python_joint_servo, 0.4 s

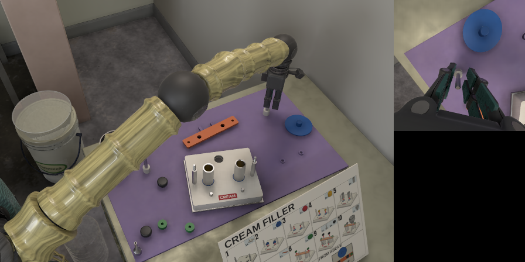R joints 117 15 10 50 -17 -68 69, 994 -378 82, 0 0 -100, -95 -33 0, 26. Torso joints 518. Base. Camera 27 -761 1132, 51 38 -77, 59 -81 0
arm.servo_j([2.041, 0.260, 0.179, 0.875, -0.304, -1.182, 1.205])
arm.gripper.move(0.026)
torso.move(0.518)
base.move(0.000, 0.000, 0.000)

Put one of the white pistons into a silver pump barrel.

arm.servo_j([2.036, 0.260, 0.178, 0.879, -0.303, -1.173, 1.205])
